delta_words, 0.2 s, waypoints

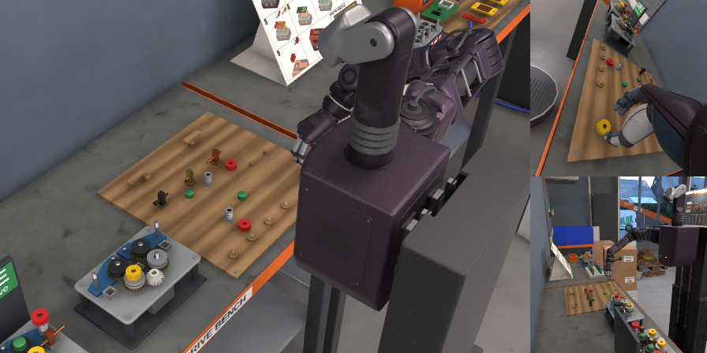R 138 1044 1232, 0 100 -1, -90 0 -43, 37, tips 12 15 104, 20 64 105, 5 64 106, -8 33 56, -18 33 50. Base. Camera 1990, 2 67 75, 100 -3 0

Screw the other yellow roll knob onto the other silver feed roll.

R right 1 down 11 tipaway 0 open 1t500500500i500500500m500500500r500500500l500500500
